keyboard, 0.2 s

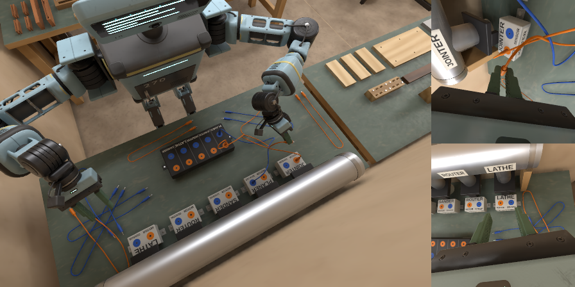R -321 647 58, 37 78 -50, -81 0 -59, 46. L 305 781 345, 58 72 -39, -24 60 76, 11. Base. Camera 935, 2 92 39, 100 -2 0

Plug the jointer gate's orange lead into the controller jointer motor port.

L> a48 r2 k11 q12 j7 x11
